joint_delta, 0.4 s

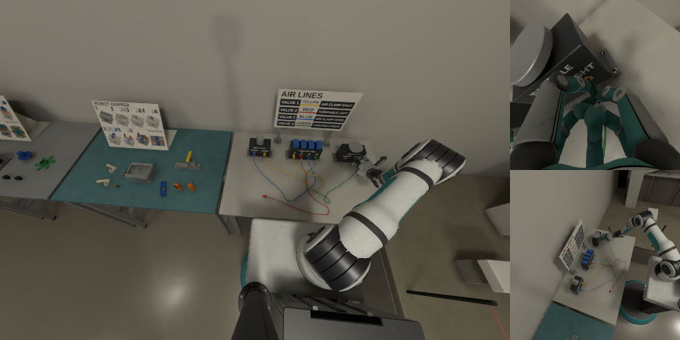R joints 46 70 86 113 39 29, 637 -394 54, 79 1 -61, -61 0 -79, 27, tips 0 -23 145, 10 5 143, -10 -14 110, 13 -19 86, -10 3 143. Torso joints 889. Base. Camera 9 190 940, 51 5 -86, 9 -100 0

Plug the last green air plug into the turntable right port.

R499514484525529481502t500499500i487497493m497497490r499502507l513498493 B500500500
